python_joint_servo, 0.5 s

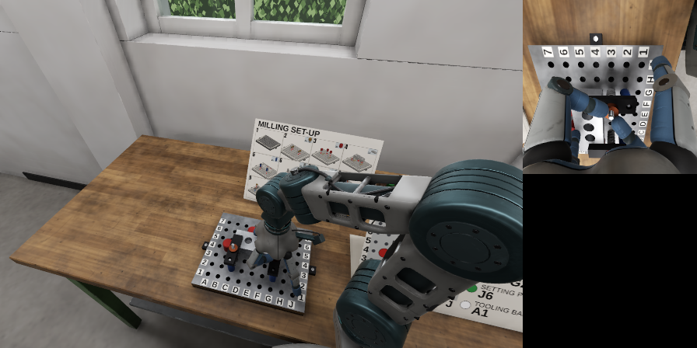R joints -6 -56 -10 139 1 52 -74, 338 226 940, 1 0 -100, -71 70 -1, 13, tips 0 -16 127, 98 0 156, 0 17 127, -98 0 155. Torso joints 575. Base. Head 14 43. Camera 20 184 1552, 71 18 -68, 25 -97 0
arm.servo_j([-0.111, -0.981, -0.179, 2.417, 0.020, 0.902, -1.288])
arm.gripper.move(0.013)
arm.move_thumb(0.000, -0.016, 0.127)
arm.move_index(0.098, 0.000, 0.156)
arm.move_middle(0.000, 0.017, 0.127)
arm.move_ring(-0.098, 0.000, 0.155)
torso.move(0.575)
base.move(0.000, 0.000, 0.000)
head.move(0.249, 0.751)

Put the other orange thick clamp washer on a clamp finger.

arm.servo_j([-0.112, -0.978, -0.160, 2.423, 0.018, 0.881, -1.289])
arm.gripper.move(0.000)
arm.move_thumb(0.000, -0.013, 0.125)
arm.move_index(0.098, 0.000, 0.155)
arm.move_middle(0.000, 0.012, 0.123)
arm.move_ring(-0.097, 0.000, 0.156)
head.move(0.247, 0.752)
